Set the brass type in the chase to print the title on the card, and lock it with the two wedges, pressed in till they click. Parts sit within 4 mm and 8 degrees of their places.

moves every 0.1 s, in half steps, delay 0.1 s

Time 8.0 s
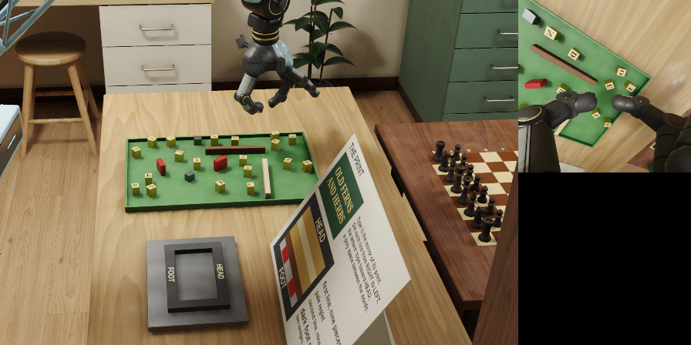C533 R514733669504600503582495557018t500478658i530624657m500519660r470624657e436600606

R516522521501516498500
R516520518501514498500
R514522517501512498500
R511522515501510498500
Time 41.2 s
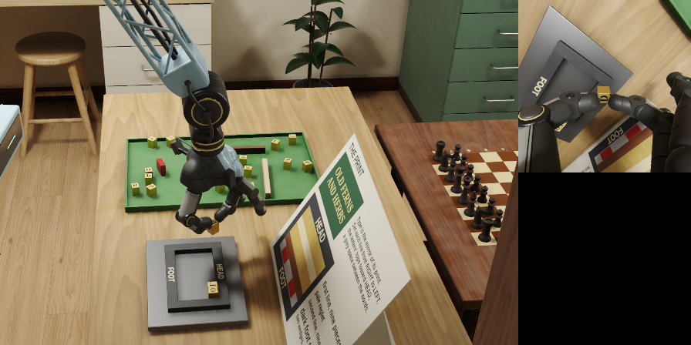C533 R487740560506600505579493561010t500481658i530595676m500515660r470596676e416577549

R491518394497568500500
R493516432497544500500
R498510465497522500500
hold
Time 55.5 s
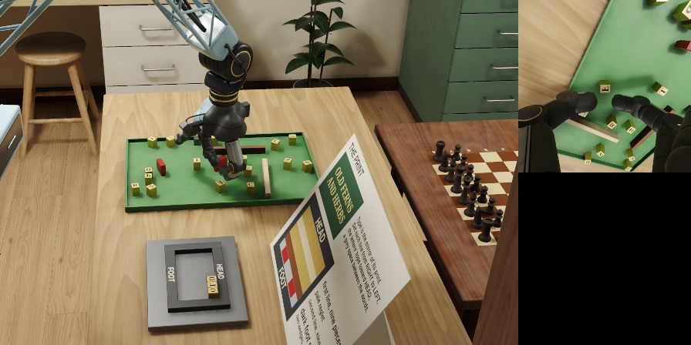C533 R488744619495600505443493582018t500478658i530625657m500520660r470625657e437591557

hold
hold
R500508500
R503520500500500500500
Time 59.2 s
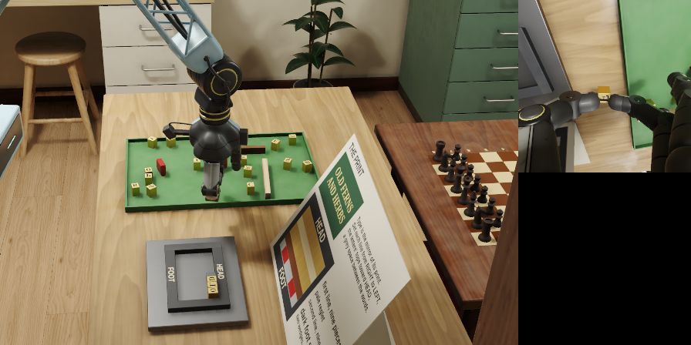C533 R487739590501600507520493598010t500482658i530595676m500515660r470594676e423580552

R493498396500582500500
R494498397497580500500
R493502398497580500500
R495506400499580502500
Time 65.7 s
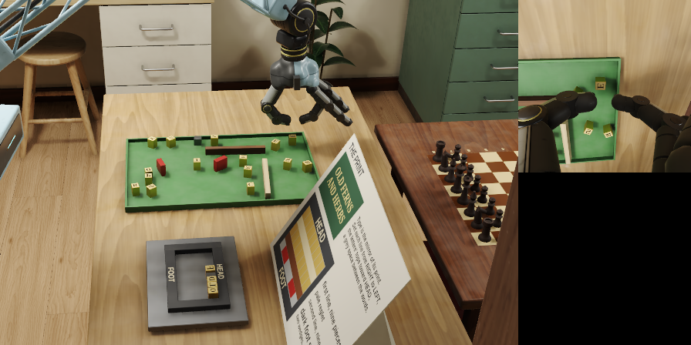C533 R531744673507600501600493506018t500478658i530624657m500519660r470622659e443615618

R497530500
R497532500
R496532499
R498526499
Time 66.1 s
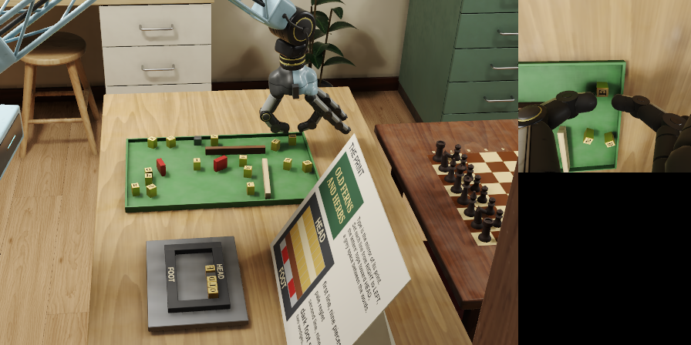C533 R531750673507600501600493507018t500478658i530624657m500519660r470622659e444618619

R500516500
R500508500
R500504500
hold
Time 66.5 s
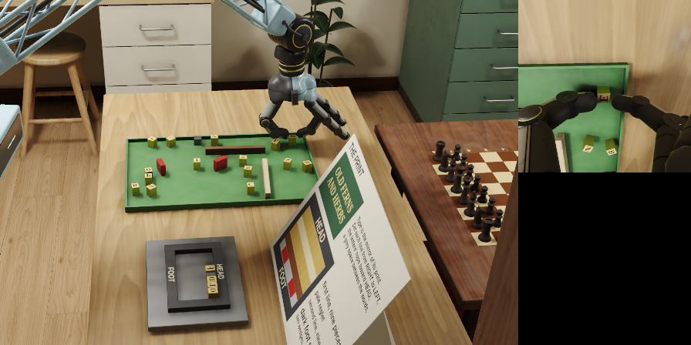C533 R531754673507600501600493507018t500478658i530624657m500519660r470622659e445620620

hold
hold
Rt500504500m500496500r500503498
Rt500505500m500495500
Rt500505500m500495500
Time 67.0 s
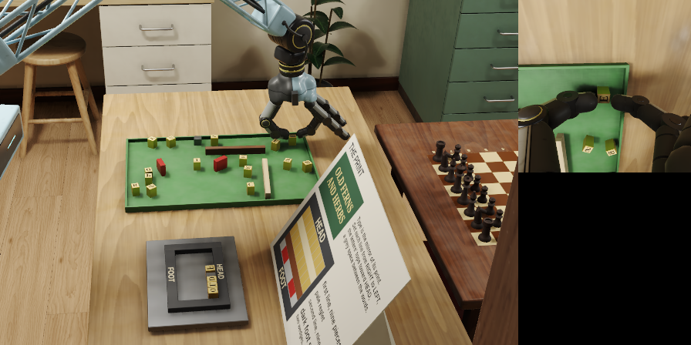C533 R531754673507600501600493507015t500479658i530624657m500518660r470623658e445620620

Rt500504500m500495500
Rt500500499i500500501m500498498
Rt500501498i500496504m500495497r500496504
R500500500i500493506r500493506
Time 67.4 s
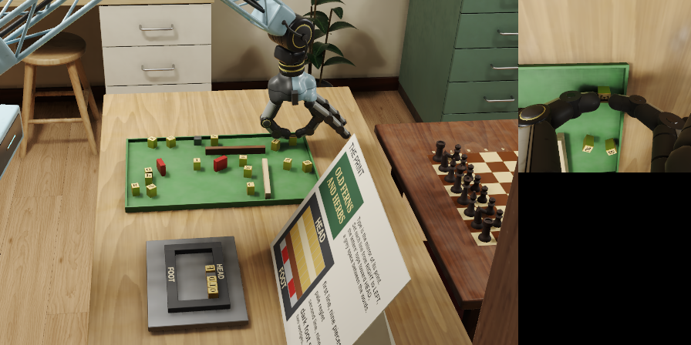C533 R531754673507600501600493507010t500481658i530625657m500515660r470624657e445620620

R500496500t500503498i500493506m500494497r500493506
R500492500t500504498i500492506m500494497r500492506
R500488500t500505498i500492506m500493497r500492506
R498478499i500492506r500492506
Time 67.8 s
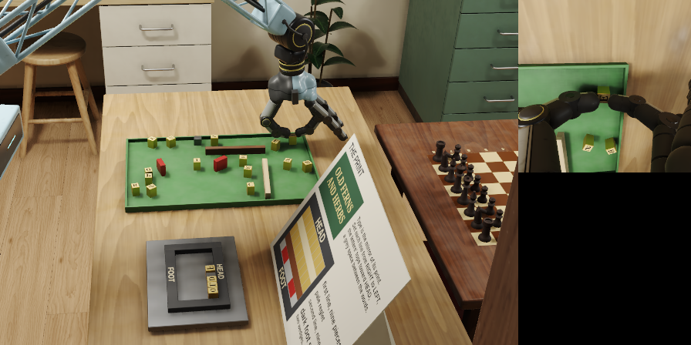C533 R531753673507600501600493507010t500481658i530616664m500515660r470616664e445620620

R498462499i500492505m500492496r500492505
R498450496t500505497i500492505m500492496r500492505
R497446487i500492504r500493504
R485456464i500492504r500493504
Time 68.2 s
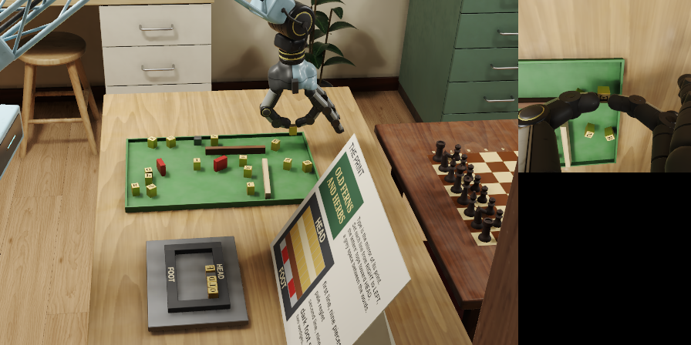C533 R530745673507600501600493507010t500481658i530606671m500515660r470606671e443615618

R471470432i500493504r500494503
R454484402499498502500i500493503r500495502
R440494384
R431498376500498500500r500496502
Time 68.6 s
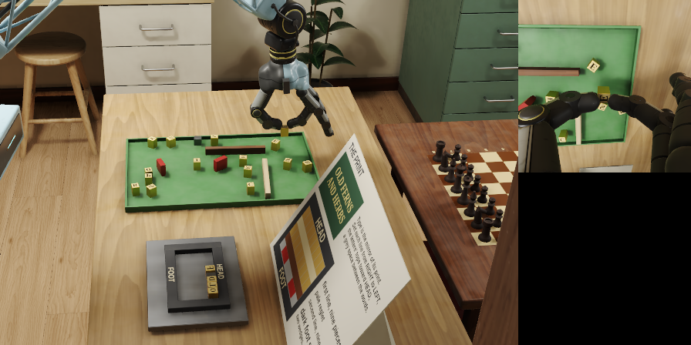C533 R523739657507600501599493508010t500481658i530596676m500515660r470598675e438604610

R427498375500498500500
R427498375
R426500377
R426500377497498503500
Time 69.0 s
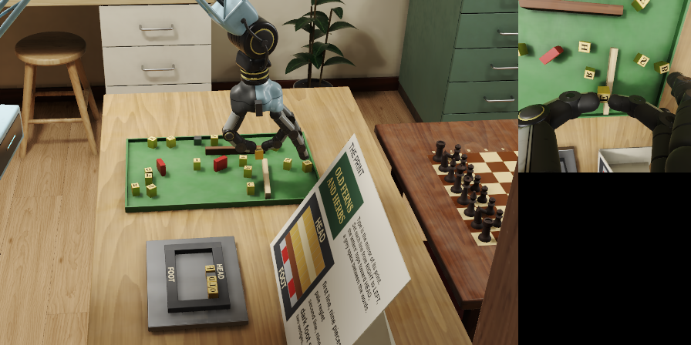C533 R508739630508600501599492509010t500481658i530595676m500515660r470595676e429589596

R430498375
R434498373499498502500
R439500372
R446498370500498503500
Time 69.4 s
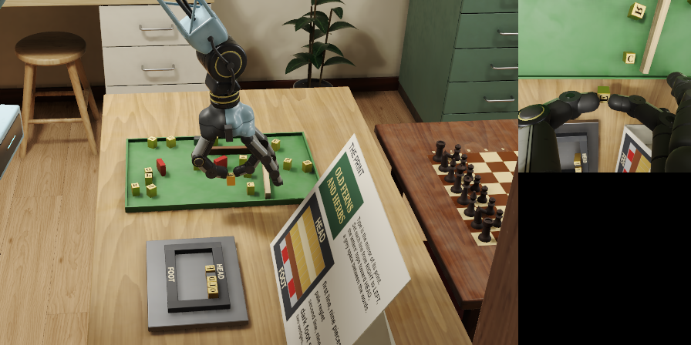C533 R493739603508600501599492510010t500481658i530595676m500515660r470595676e421580582

R453498368
R464502364
R475506363499498502500
R487510368e499500445
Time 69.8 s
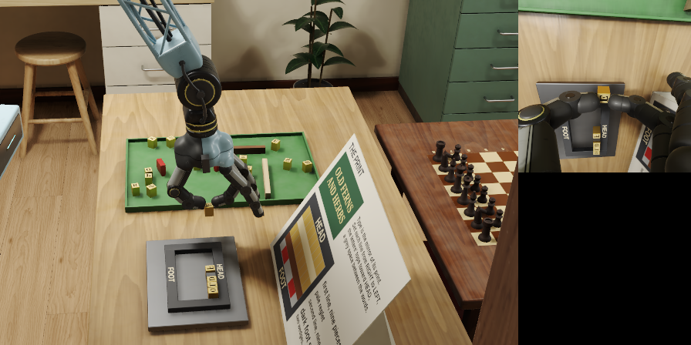C533 R484740575507600502599493511010t500481658i530595676m500515660r470595676e415575567

R498516377
R503520402
R505516437
R504508470
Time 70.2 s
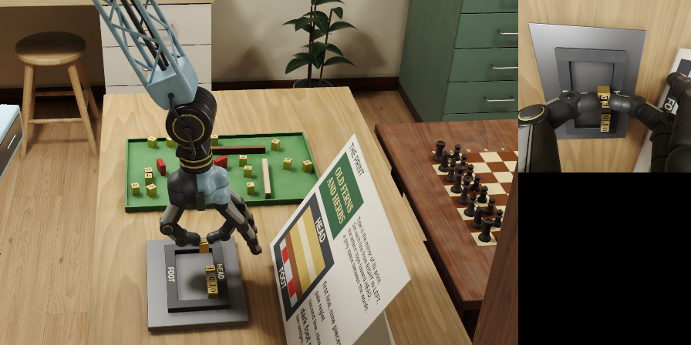C533 R484743551507600502599493512010t500481658i530595676m500515660r470595676e416576554

hold
hold
hold
R503508500
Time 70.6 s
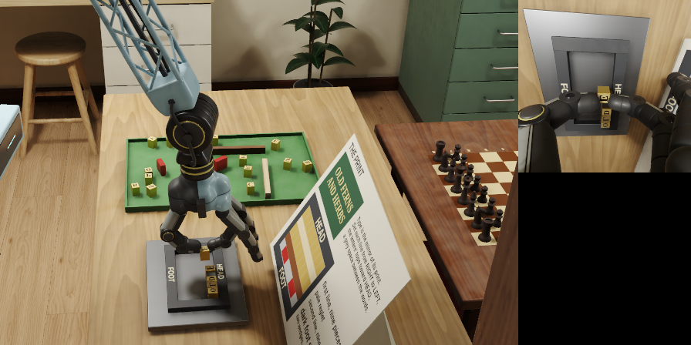C533 R484744549507600501599493512010t500481658i530595676m500515660r470595676e417577552

R508516499
R510522500
R507524501
R504522498
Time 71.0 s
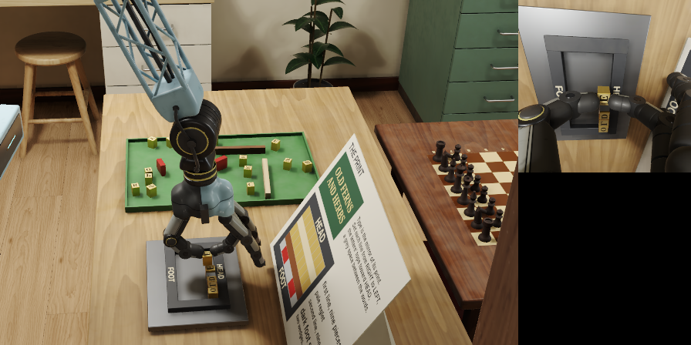C533 R486747549507600501599493512010t500481658i530595676m500515660r470595676e420579552

R503520497
R503514497
R504508498
hold
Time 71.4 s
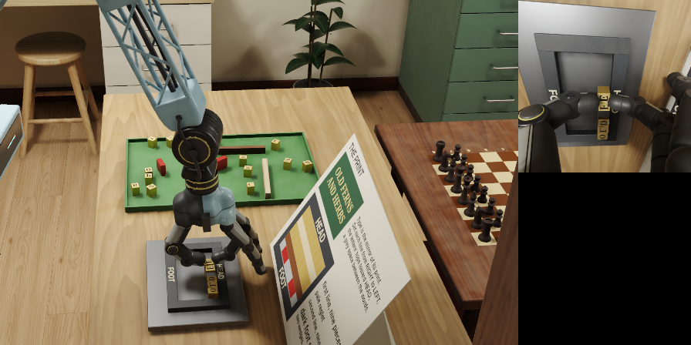C533 R486751548507600501599493512010t500481658i530595676m500515660r470595676e424581551

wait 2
Rt500503498m500496498
Rt500499500m500499500
Rm500501500
hold
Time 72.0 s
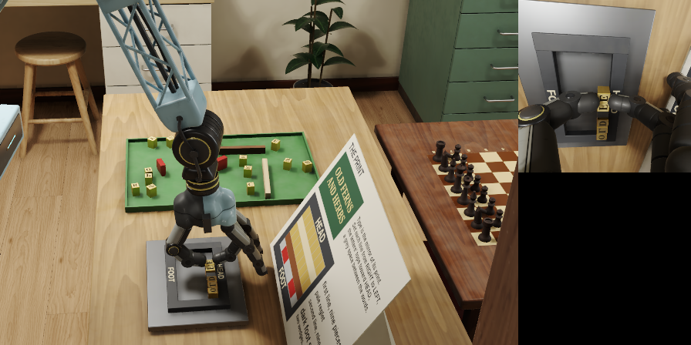C533 R487752548507600501599493512010t500481658i530595676m500515660r470595676e425582551

Rt500498500i500502499m500502500r500502499
Rt500497500i500514493m500505500r500515492
Rt500498500i500520489m500504500r500517491
Rr500516490
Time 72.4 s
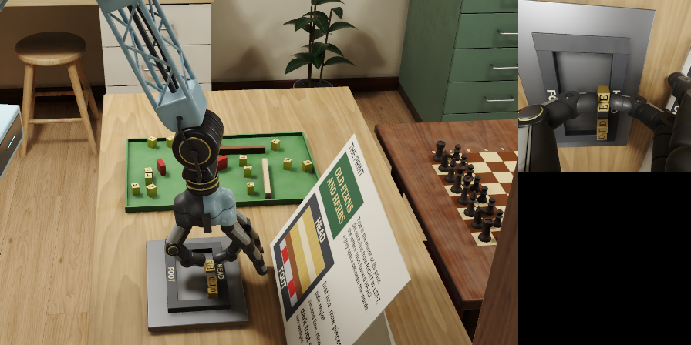C533 R486752548507600501599493512014t500479658i530599674m500517660r470599674e425582551

Ri500515489r500512491
Ri500511491r500509493
R500494500i500509493r500510492
R500484500
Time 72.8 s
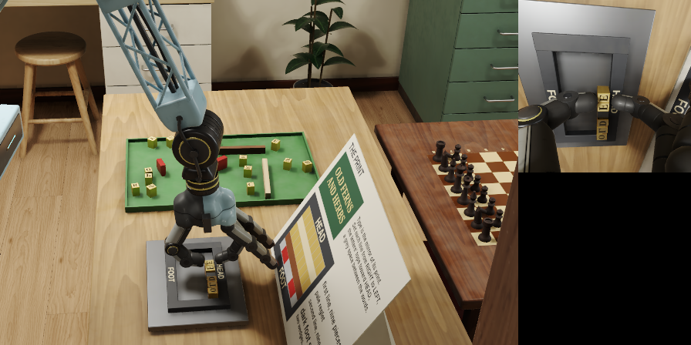C533 R486752548507600501599493512018t500478658i530620661m500519660r470618663e425582551

R499468504
R501450514
R503448541500502500500r500501499
R505460576500506500500
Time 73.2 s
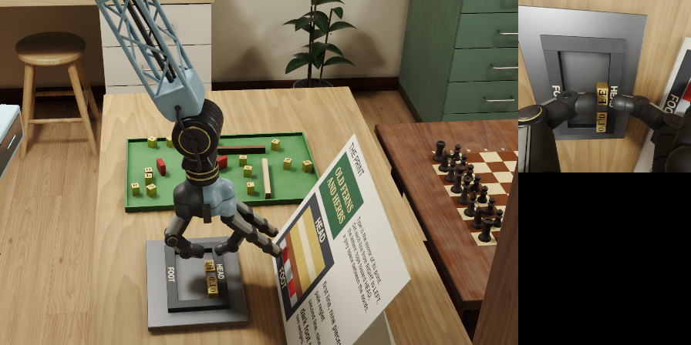C533 R486745549507600501599493512018t500478658i530625657m500519660r470624658e420578553

R508478607499510502500e488490555
R512490624500510500500e501500550
R514498628500510500500e510506554
R517500630500510500500r500502498
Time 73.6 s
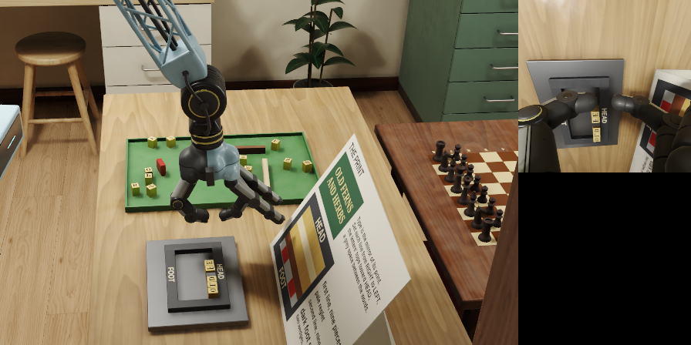C533 R488739570507600500600493506018t500478658i530624657m500519660r470623658e416575563

R523500636500510500500
R527500637500510500500
R532502638501510498500
R535506640501510498500
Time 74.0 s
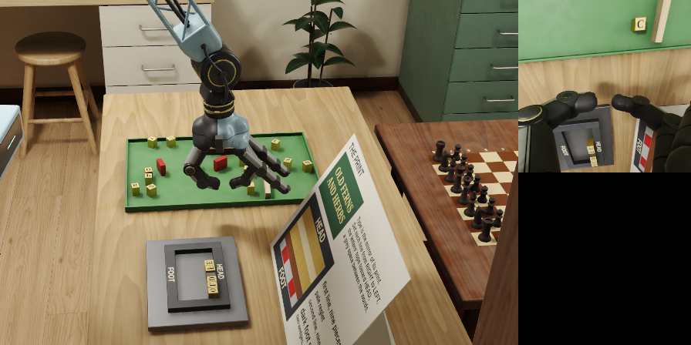C533 R493739599507600499600493498018t500478658i530624657m500519660r470623659e420578579

R539508635501510498500
R537516621502508501500
R534522598501506498500
R523518560501504498500
